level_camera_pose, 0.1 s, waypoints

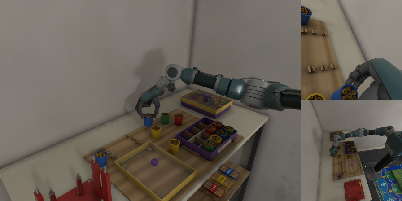R -3 466 831, 0 100 0, -100 0 1, 36, tips 15 19 124, 24 70 125, 6 71 125, -10 40 65, -21 39 59. Base. Camera 1412, 1 43 90, 100 -2 0
R499617458500600500400500501036t500500500i500500500m500500500r500500500l500500500 B500500500

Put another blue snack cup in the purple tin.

R505608456500600500400500501021t500507499i500496499m500498499r500500497l501500497 B500501500
